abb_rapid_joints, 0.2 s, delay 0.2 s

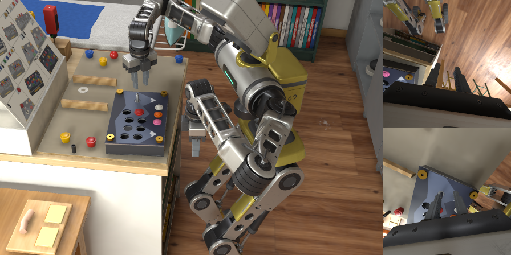R joints 103 61 -89 125 -78 96 137, 349 -222 985, 0 1 -100, -95 -30 -1, 30. L joints 103 56 -77 136 -67 101 -113, 279 179 1016, 0 0 -100, 29 96 0, 34. Torso joints 365. Base. Camera 677 1253 2071, -26 -72 -65, -95 31 4
T_ROB_R: MoveAbsJ [103.2,61.0,-89.0,124.6,-77.6,96.2,137.2], vmax, fine, tool0;
T_ROB_R: g_MoveTo 30.4;
T_ROB_L: MoveAbsJ [103.2,55.7,-77.2,136.1,-67.5,100.5,-113.3], vmax, fine, tool0;
T_ROB_L: g_MoveTo 34.2;
Set_torso [364.7];
Set_base [0.0,0.0,0.0];

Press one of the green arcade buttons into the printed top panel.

T_ROB_R: MoveAbsJ [100.5,83.6,-88.2,128.5,-81.3,98.7,118.2], vmax, fine, tool0;
